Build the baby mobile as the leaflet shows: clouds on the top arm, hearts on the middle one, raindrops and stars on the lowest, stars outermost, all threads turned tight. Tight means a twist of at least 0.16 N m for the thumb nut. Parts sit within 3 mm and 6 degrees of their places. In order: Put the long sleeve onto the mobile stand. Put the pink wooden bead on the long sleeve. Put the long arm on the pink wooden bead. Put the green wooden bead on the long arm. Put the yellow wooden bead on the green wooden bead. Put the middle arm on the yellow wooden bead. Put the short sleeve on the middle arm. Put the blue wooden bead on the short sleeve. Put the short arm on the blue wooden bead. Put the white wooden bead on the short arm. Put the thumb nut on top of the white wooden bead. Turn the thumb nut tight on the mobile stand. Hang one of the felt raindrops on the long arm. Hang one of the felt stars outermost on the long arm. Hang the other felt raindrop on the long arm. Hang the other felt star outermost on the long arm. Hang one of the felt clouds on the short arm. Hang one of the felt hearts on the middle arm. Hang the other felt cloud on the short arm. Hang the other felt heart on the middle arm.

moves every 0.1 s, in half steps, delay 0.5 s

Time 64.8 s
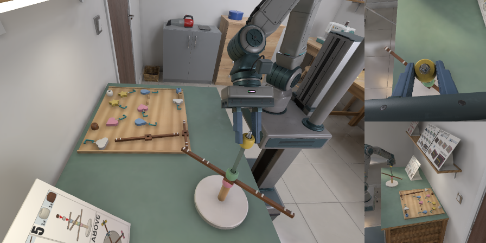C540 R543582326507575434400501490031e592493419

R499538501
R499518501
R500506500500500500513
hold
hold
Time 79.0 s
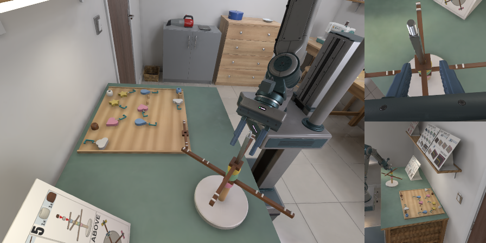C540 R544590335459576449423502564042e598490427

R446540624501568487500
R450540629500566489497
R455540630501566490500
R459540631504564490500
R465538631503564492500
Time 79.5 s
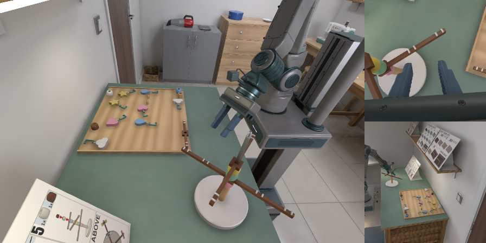C540 R531599362450583473466510593038e598490429

R466536633504564493500
R467534634506564494500
R467534634507564496500
R470532634508566497500
R473532634510568499500
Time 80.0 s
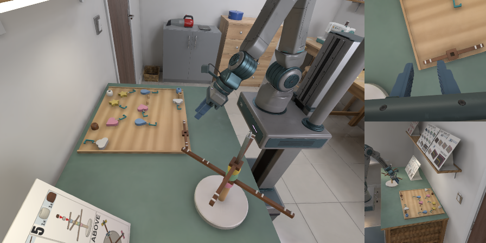C540 R519609397452587505526509596035e592491431

R474528633510568499500
R477526633513570499500
R480522636517572500500
R486520633520572503500e429544523
R490516620520566503500
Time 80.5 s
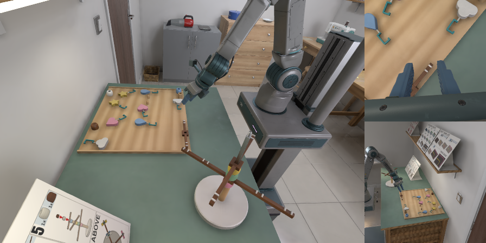C540 R512618433468588536577502564035e579496434

R493516600520556503500
R496532572516538504500
R497550548511522503500
R500552528506510500500
R499540513
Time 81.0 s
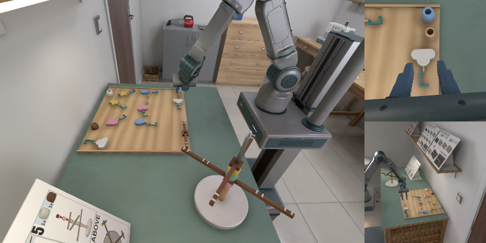C540 R508624464496581558599498510035e564504438

R500522503
hold
hold
hold
R501510507
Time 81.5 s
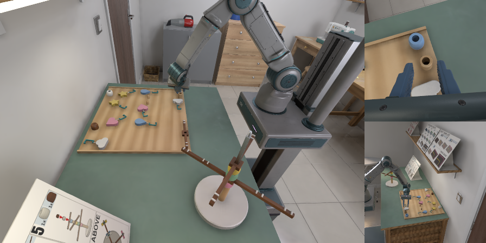C540 R507635480511575565599499484035e549517441

R504524516501500501500
R504538524
R506544525
R504536521
R503524517
hold
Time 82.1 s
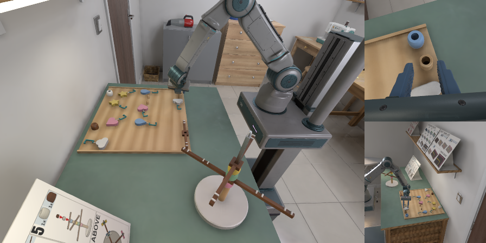C540 R508638481511575566599500484035e547519441

R500504503
R500500500
R500500500500500500465
hold
hold
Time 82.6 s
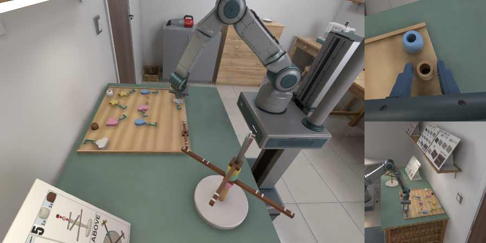C540 R508646486511575566599500484035e543524442

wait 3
R501484499
R501466499
R501446501
R501432499499500499500
R506416480496494499500
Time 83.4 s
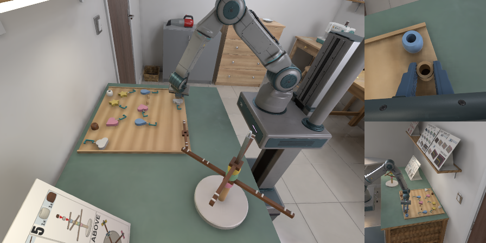C540 R508646486511575566599500484024e543524442

R510408456492486497500
R517416421486474494500
R523434393483466492500
R527444377482460493500
R530448371482458493500
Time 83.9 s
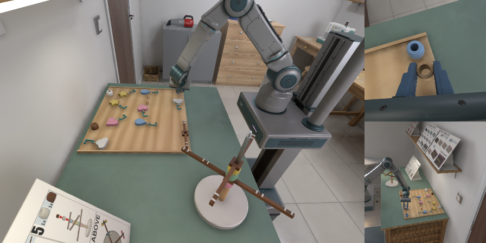C540 R509636486511575565599500484024e549517443

R530448371483456494500
R527448371484454496500
R526446370486454497500
R528446370487454499500
R528446370490454501500
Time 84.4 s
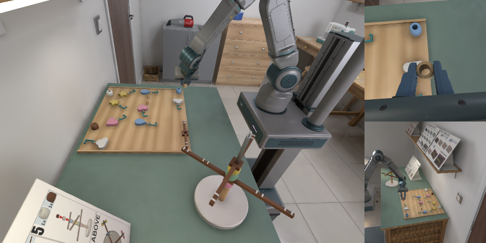C540 R514614460497583555599495514024e575497438

R528446370492454503500
R527446371493452504500
R527444371494452506500
R527444371496454507500
R527444371499454510500
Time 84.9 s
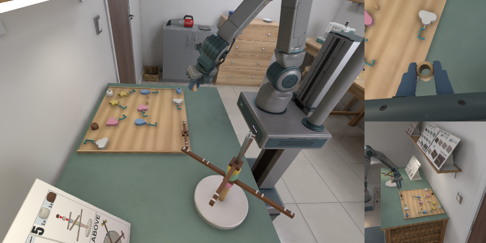C540 R521599426479590539584497554024e596490434

R527444371499454513500
R527442371500454514500
R528442373503454514500
R528442373506456517500
R528442373507458518500
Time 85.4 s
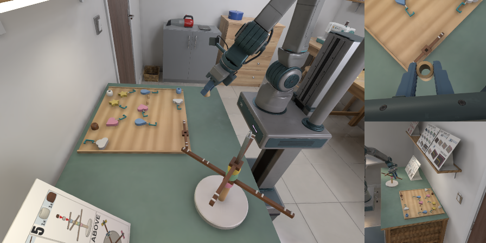C540 R527586395462590523557503582024e606488433

R528446373507460518500
R527466377506466517500
R526488390506474514500
R518506419503486508500
R513514451
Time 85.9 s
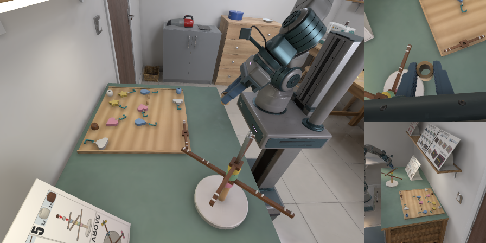C540 R535569357443582504514505599024e605489427

R506510477499498501500
hold
hold
hold
hold
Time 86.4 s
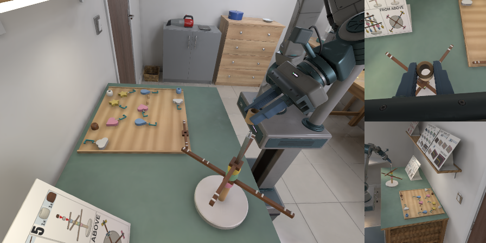C540 R541564329434575494491500600024e595493415

hold
R499504501
R497508500e487504499
R493512499e484506496
R493512499
R499510499
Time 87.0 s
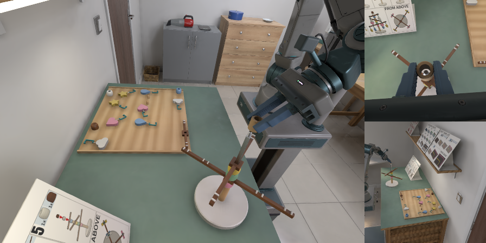C540 R542565328434575493490500599024e594494415

R501510501
R500510500
R500512500
R500512500
R500510503
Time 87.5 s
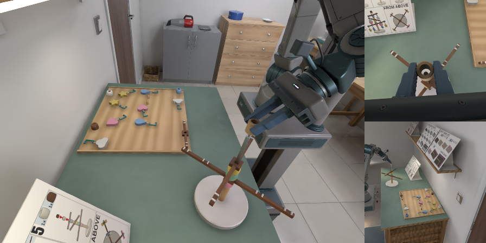C540 R541567327434575493490500599024e592494414

R499508501
R500506500
hold
hold
hold
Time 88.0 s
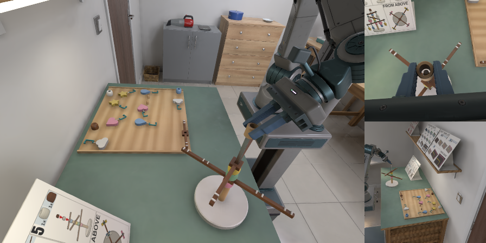C540 R541570327434575493490500599024e591495413

R500512500
R500526500
R500550500
R500568500
R499578501
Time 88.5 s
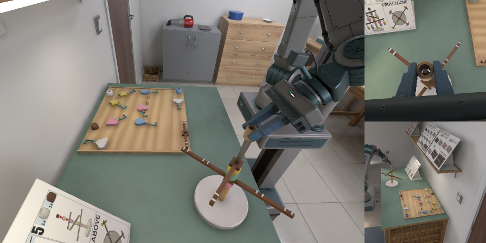C540 R541571327434575493490500599024e591495413

R500576500
R500558500
R500538500
R501516501
R501506501501500499513
